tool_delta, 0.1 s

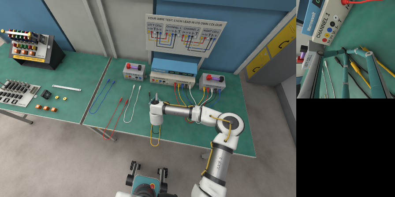R 62 875 491, 5 59 81, -4 81 -59, 8, tips 0 -10 199, 9 6 199, -9 6 200. Base. Camera 890, 0 88 48, 100 0 0

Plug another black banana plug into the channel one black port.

R500494495500500500499t500500501i499501500m502502500
